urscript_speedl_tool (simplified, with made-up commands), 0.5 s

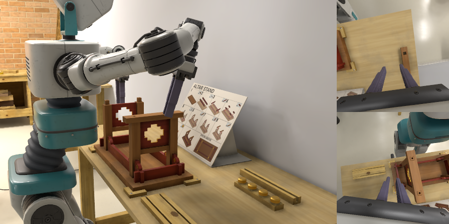R 2 235 1019, -27 96 -5, -16 0 99, 21. L -244 344 1714, 0 100 0, -42 0 91, 49. Base. Camera 494, 0 22 97, 100 -1 0

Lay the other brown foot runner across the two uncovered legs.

right: speedl(in_tool([0.001, -0.002, 0.000, 0.00, 0.00, 0.00]), a=5)
right: rq_move(213)
left: speedl(in_tool([-0.003, -0.002, 0.000, 0.00, 0.00, 0.00]), a=5)
left: rq_move(157)
set_base([0.006, 0.000, 0.052])
